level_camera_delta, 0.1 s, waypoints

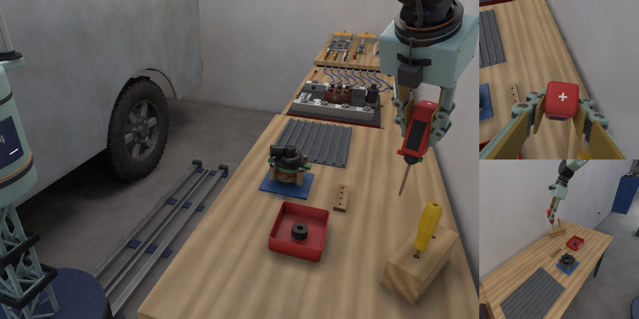R 372 281 641, 36 86 35, 69 1 -72, 41. Base. Camera 568, 1 49 87, 100 -2 0

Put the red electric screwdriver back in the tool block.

R548512429500500498490 B500501500
